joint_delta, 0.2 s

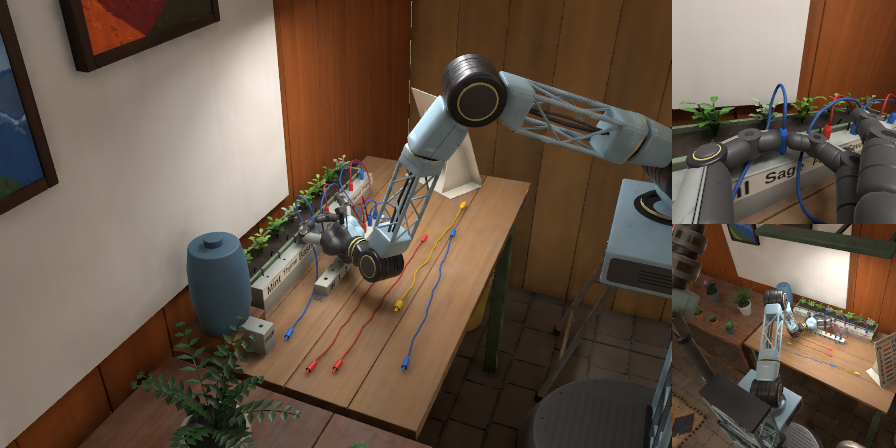R joints -28 63 -5 99 55 -75 76, 893 145 901, 90 -44 -2, -44 -90 5, 5, tips 0 -16 159, 30 95 176, 0 12 160, -30 95 176. Torso joints 509. Base. Camera 168 1403 1750, 40 -76 -51, -90 -44 -3

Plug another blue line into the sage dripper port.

R500501500500500501499495t500514491i500500500m500478485r500501499 B500500500
